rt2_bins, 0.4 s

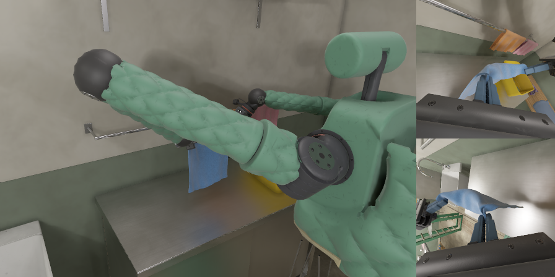R 715 -88 387, 22 61 -76, 31 -78 -54, 4. L 733 115 386, 56 -67 -49, -59 -74 33, 3. Base. Camera -270 881 948, 70 -60 -40, -64 -77 3

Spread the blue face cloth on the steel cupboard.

0 148 117 125 127 123 129 255 148 118 124 143 102 113 255 128 128 128
